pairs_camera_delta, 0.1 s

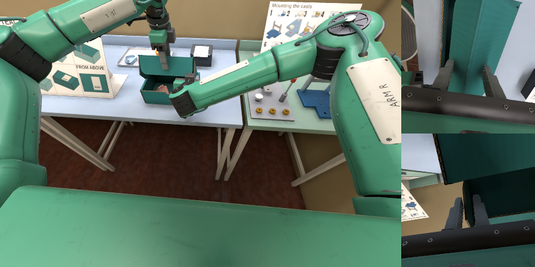R -28 -226 601, 10 -62 78, -99 -10 5, 18. L -132 -279 570, 0 54 84, 9 -84 54, 49. Base. Camera 478, 0 -57 -82

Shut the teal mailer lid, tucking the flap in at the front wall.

R: position x=+5 y=+16 z=-25 rotation rx=-1.8 ry=+1.1 rz=-2.9 | L: position x=+0 y=+1 z=+3 rotation rx=-0.4 ry=-0.1 rz=-0.1 grip=-1 | base forward=+0 left=+0 turn_left=+0.0
